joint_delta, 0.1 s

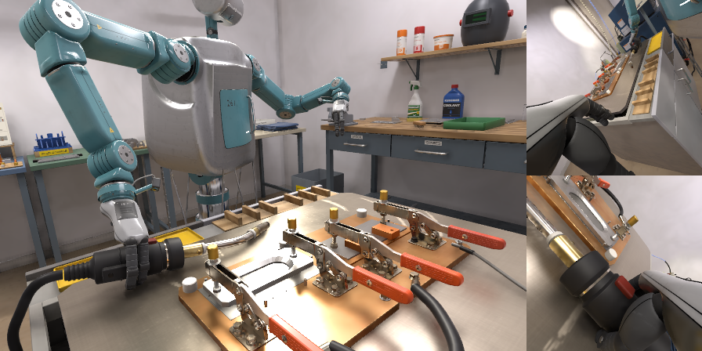R joints 28 105 -90 109 -13 -29 128, 224 -618 813, -9 -12 -99, 84 -54 -1, 33, tips 16 22 122, 21 68 122, 3 72 124. L joints 24 53 -8 105 97 -81 -55, 424 284 954, 4 -17 -98, -24 96 -18, 96, tips 15 12 123, 21 -106 124, 4 -106 125. Torso joints 322. Base. Camera 670 -1003 1119, -40 88 -24, 92 40 -6

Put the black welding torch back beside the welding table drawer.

R499501501501502500498516t499490502i500513502m500510500 L501500500500500500500500
